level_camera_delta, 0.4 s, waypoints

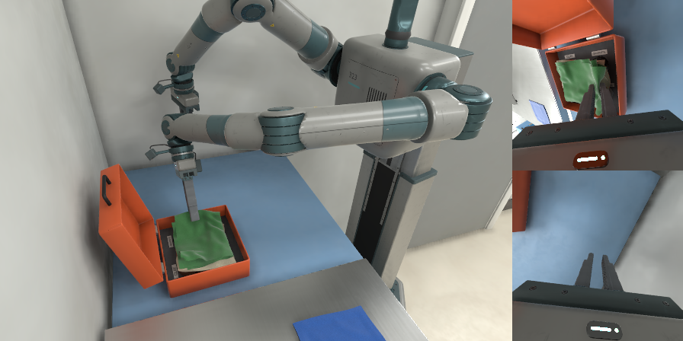R -226 581 1045, 0 100 0, -54 0 84, 21. L -167 663 724, 18 86 -47, -30 50 81, 13. Base. Camera 749, 1 57 82, 100 -2 0

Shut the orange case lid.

R500500500500500500500 L488481535506500503500 B500500500
